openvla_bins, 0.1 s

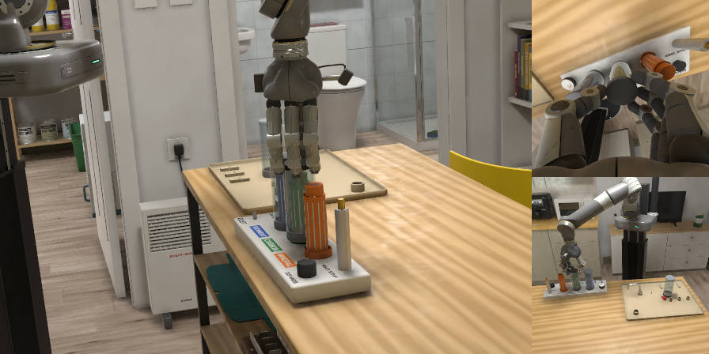R 55 -31 1531, 7 97 23, -13 24 -96, 50, tips 0 -35 175, 30 25 176, 0 38 179, -30 25 176. Base. Camera 534, -7 -97 -25

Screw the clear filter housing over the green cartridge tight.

128 128 128 131 168 138 60 128 128 128 128 128 128 128 128 128 128 128 128 128 128 128
